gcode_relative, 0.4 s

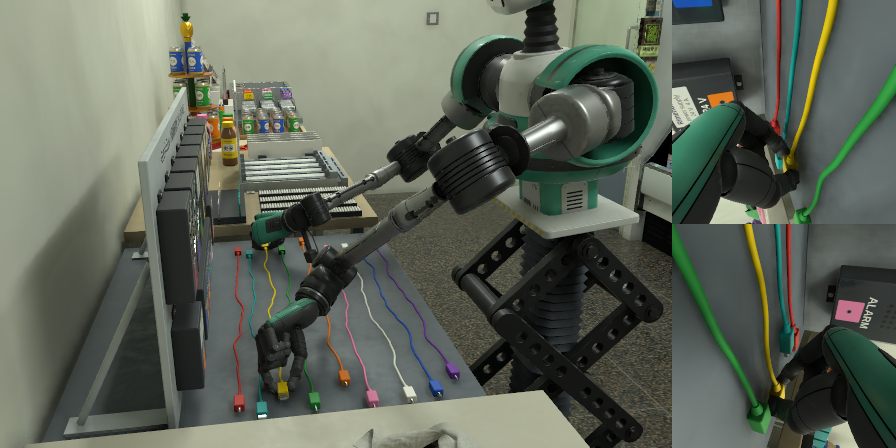R 560 -330 772, 3 -78 -62, 100 3 1, 2, tips 15 34 124, 16 60 126, 7 44 66, -9 41 58, -21 40 53. L 570 292 773, 1 79 -62, -100 1 0, 1, tips 15 -37 124, 17 -62 125, 6 -44 67, -9 -40 59, -21 -40 54. Base. Camera 626 1168 1336, -15 -93 -32, -99 16 -1

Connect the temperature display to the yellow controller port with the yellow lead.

T1 G91 G1 X-6.7 Y3.6 Z28.4 A0.0 B-0.1 C1.5 S0.0
T1 M100 (thumb) -0.2 -3.2 1.1
T1 M100 (index) -0.9 3.5 2.0
T1 M100 (middle) 0.1 1.2 -3.1
T1 M100 (ring) -1.0 0.8 -1.4
T1 M100 (little) -0.5 1.3 -1.7
T2 G91 G1 X-7.9 Y-3.7 Z28.5 A0.1 B-0.3 C-1.0 S0.0
T2 M100 (middle) 0.1 -0.1 -3.8
T2 M100 (ring) -0.9 -1.1 -2.0
T2 M100 (little) -0.4 -1.5 -2.7
